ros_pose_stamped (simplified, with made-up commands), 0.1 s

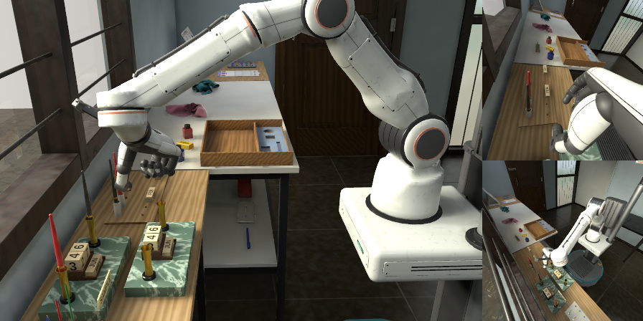R 690 -55 137, 29 -19 -94, -47 -88 3, 34, tips 22 29 162, 22 106 167, 9 62 106, -14 57 94, -30 55 84. Base. Camera 458 903 592, -2 -92 -39, -100 2 -1
pose: {position: {x: 0.6898, y: -0.0549, z: 0.1369}, orientation: {x: 0.956, y: -0.236, z: 0.165, w: 0.056}}
gripper: {position: 0.0338}
thumb: {thumb_x: 0.0220, thumb_y: 0.0288, thumb_z: 0.1624}
index: {index_x: 0.0215, index_y: 0.1056, index_z: 0.1674}
middle: {middle_x: 0.0087, middle_y: 0.0622, middle_z: 0.1056}
ring: {ring_x: -0.0139, ring_y: 0.0569, ring_z: 0.0940}
little: {little_x: -0.0301, little_y: 0.0550, little_z: 0.0843}
base: {forward: 0.0000, left: 0.0000, turn_left: 0.000}

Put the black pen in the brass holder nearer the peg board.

pose: {position: {x: 0.7052, y: -0.0660, z: 0.1409}, orientation: {x: 0.939, y: -0.267, z: 0.202, w: 0.078}}
gripper: {position: 0.0247}
thumb: {thumb_x: 0.0233, thumb_y: 0.0353, thumb_z: 0.1542}
index: {index_x: 0.0237, index_y: 0.0956, index_z: 0.1563}
middle: {middle_x: 0.0087, middle_y: 0.0622, middle_z: 0.1054}
ring: {ring_x: -0.0140, ring_y: 0.0569, ring_z: 0.0942}
little: {little_x: -0.0297, little_y: 0.0550, little_z: 0.0842}
